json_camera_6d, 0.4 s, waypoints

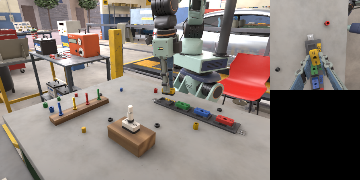R 128 -18 649, 12 90 42, 54 -41 73, 25. Base. Camera 1201, -1 -92 -39
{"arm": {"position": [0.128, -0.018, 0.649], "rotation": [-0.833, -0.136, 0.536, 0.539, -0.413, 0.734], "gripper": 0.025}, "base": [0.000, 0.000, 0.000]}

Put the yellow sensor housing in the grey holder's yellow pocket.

{"arm": {"position": [0.120, 0.004, 0.658], "rotation": [-0.728, -0.185, 0.660, 0.673, -0.377, 0.637], "gripper": 0.000}, "base": [0.000, 0.000, 0.000]}
